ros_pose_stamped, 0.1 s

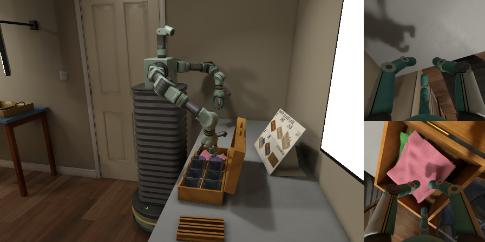R 441 -500 84, 0 32 -95, -4 -95 -32, 58, tips 0 -19 147, 16 10 147, -63 36 147. L 429 209 180, 0 0 -100, 17 -99 0, 40, tips 0 28 147, 24 -14 147, -24 -14 146. Base. Camera 572 -1774 670, -21 93 -29, 98 22 -1
right_pose: {position: {x: 0.4409, y: -0.4998, z: 0.0836}, orientation: {x: -0.986, y: 0.020, z: 0.002, w: 0.163}}
right_gripper: {position: 0.0579}
right_thumb: {thumb_x: 0.0000, thumb_y: -0.0189, thumb_z: 0.1471}
right_index: {index_x: 0.0162, index_y: 0.0096, index_z: 0.1465}
right_middle: {middle_x: -0.0634, middle_y: 0.0364, middle_z: 0.1469}
left_pose: {position: {x: 0.4293, y: 0.2091, z: 0.1799}, orientation: {x: -0.996, y: -0.084, z: 0.002, w: 0.000}}
left_gripper: {position: 0.0401}
left_thumb: {thumb_x: 0.0000, thumb_y: 0.0281, thumb_z: 0.1468}
left_index: {index_x: 0.0243, index_y: -0.0140, index_z: 0.1465}
left_middle: {middle_x: -0.0242, middle_y: -0.0141, middle_z: 0.1464}
base: {forward: 0.0000, left: 0.0000, turn_left: 0.000}

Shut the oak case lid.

right_pose: {position: {x: 0.4401, y: -0.5013, z: 0.1025}, orientation: {x: -0.989, y: 0.029, z: 0.002, w: 0.147}}
right_gripper: {position: 0.0577}
right_thumb: {thumb_x: 0.0000, thumb_y: -0.0190, thumb_z: 0.1471}
right_index: {index_x: 0.0162, index_y: 0.0091, index_z: 0.1468}
right_middle: {middle_x: -0.0625, middle_y: 0.0358, middle_z: 0.1467}
left_pose: {position: {x: 0.4292, y: 0.2091, z: 0.1800}, orientation: {x: -0.996, y: -0.084, z: 0.002, w: 0.000}}
left_gripper: {position: 0.0399}
left_thumb: {thumb_x: 0.0000, thumb_y: 0.0285, thumb_z: 0.1469}
left_index: {index_x: 0.0241, index_y: -0.0140, index_z: 0.1466}
left_middle: {middle_x: -0.0246, middle_y: -0.0140, middle_z: 0.1463}
base: {forward: -0.0001, left: 0.0000, turn_left: 0.001}
